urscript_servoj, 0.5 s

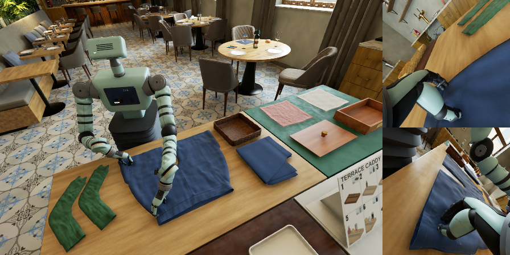R joints 30 13 -32 106 84 -106 -6, 375 11 15, 0 0 -100, -4 100 0, 10, tips 13 30 103, 18 51 104, 4 54 104. L joints 52 15 11 54 51 -80 -11, 664 242 14, 0 0 -100, -88 47 -1, 54, tips 12 -5 104, 17 -72 105, 3 -73 105. Torso joints 243. Base. Camera 1129 432 853, -79 -2 -62, 2 100 -6
servoj([0.5290, 0.2213, -0.5582, 1.8421, 1.4605, -1.8512, -0.1080]) # right
rq_move(224) # right
set_thumb([0.013, 0.030, 0.103]) # right
set_index([0.018, 0.051, 0.104]) # right
set_middle([0.004, 0.054, 0.104]) # right
servoj([0.8997, 0.2639, 0.1880, 0.9453, 0.8839, -1.3900, -0.1899]) # left
rq_move(83) # left
set_thumb([0.012, -0.005, 0.104]) # left
set_index([0.017, -0.072, 0.105]) # left
set_middle([0.003, -0.073, 0.105]) # left
set_torso([0.243])
set_base([0.000, 0.000, 0.0000])

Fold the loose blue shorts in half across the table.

servoj([0.5511, 0.2287, -0.5588, 1.8563, 1.4922, -1.8682, -0.0688]) # right
rq_move(87) # right
set_thumb([0.013, 0.007, 0.105]) # right
set_index([0.018, 0.072, 0.105]) # right
set_middle([0.004, 0.072, 0.105]) # right
servoj([0.9015, 0.2643, 0.1879, 0.9393, 0.8831, -1.3875, -0.1916]) # left
rq_move(103) # left
set_thumb([0.012, -0.009, 0.105]) # left
set_index([0.017, -0.069, 0.106]) # left
set_middle([0.003, -0.071, 0.106]) # left
set_base([0.000, 0.000, -0.0003])
